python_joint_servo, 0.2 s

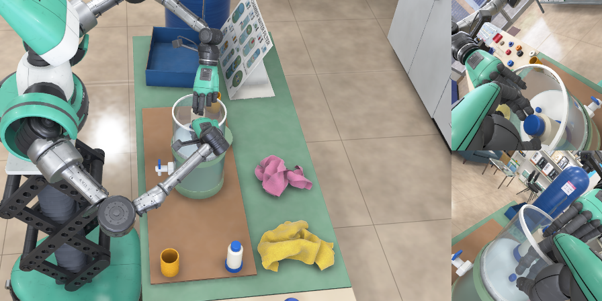R joints 59 45 -51 96 111 -74 -60, 451 -73 281, -1 28 -96, -15 95 28, 0, tips 16 39 123, 25 54 124, 3 50 125, -12 51 121, -27 62 109. L joints 115 36 -112 91 140 -61 -63, 462 45 323, 0 1 -100, 20 98 1, 33, tips 15 -23 124, 24 -71 125, 7 -71 125, -10 -41 63, -21 -38 58. Torso joints 319. Base. Camera 347 -1291 1536, 11 68 -72, 99 -10 5
right.servo_j([1.025, 0.786, -0.896, 1.683, 1.943, -1.287, -1.042])
right.gripper.move(0.000)
right.move_thumb(0.016, 0.039, 0.123)
right.move_index(0.025, 0.054, 0.124)
right.move_middle(0.003, 0.050, 0.125)
right.move_ring(-0.012, 0.051, 0.121)
right.move_little(-0.027, 0.062, 0.109)
left.servo_j([2.001, 0.631, -1.961, 1.580, 2.437, -1.064, -1.096])
left.gripper.move(0.033)
left.move_thumb(0.015, -0.023, 0.124)
left.move_index(0.024, -0.071, 0.125)
left.move_middle(0.007, -0.071, 0.125)
left.move_ring(-0.010, -0.041, 0.063)
left.move_little(-0.021, -0.038, 0.058)
torso.move(0.319)
base.move(0.000, 0.000, 0.000)

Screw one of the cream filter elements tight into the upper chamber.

right.servo_j([1.018, 0.791, -0.892, 1.688, 1.949, -1.283, -1.052])
right.move_thumb(0.011, 0.074, 0.104)
right.move_index(0.020, 0.039, 0.117)
right.move_middle(0.004, 0.041, 0.120)
right.move_ring(-0.011, 0.045, 0.118)
right.move_little(-0.027, 0.062, 0.108)
left.servo_j([2.208, 0.694, -2.161, 1.824, 2.261, -0.711, -0.512])
left.move_ring(-0.010, -0.041, 0.065)
